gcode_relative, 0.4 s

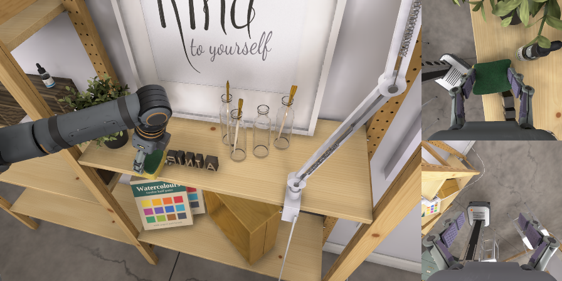R 641 -216 239, 0 0 -100, 0 -100 0, 106. L 315 420 35, -22 30 -93, 77 64 2, 67. Camera 298 -91 612, 25 61 -75, 87 -48 -10

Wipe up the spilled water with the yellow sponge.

T1 G91 G1 X-0.1 Y-1.0 Z-0.1
T2 G91 G1 X-6.6 Y13.3 Z-3.4 A0.0 B0.2 C0.1 S66.0
